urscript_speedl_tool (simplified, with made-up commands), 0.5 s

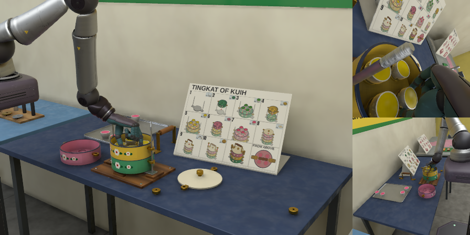R -162 553 1414, 17 95 -25, 98 -14 16, 24, tips 15 20 125, 15 73 125, 6 45 62, -10 43 56, -22 41 51. Base. Camera 659, 0 30 95, 100 1 0

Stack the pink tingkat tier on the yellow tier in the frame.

speedl(in_tool([-0.042, 0.021, -0.143, 0.00, 0.00, 0.00]), a=5)
rq_move(170)
set_thumb([0.000, -0.014, 0.001])
set_index([0.000, 0.014, 0.001])
set_middle([0.000, 0.000, 0.009])
set_ring([0.001, -0.003, 0.008])
set_little([0.000, -0.001, 0.006])
set_base([0.000, 0.000, 0.000])
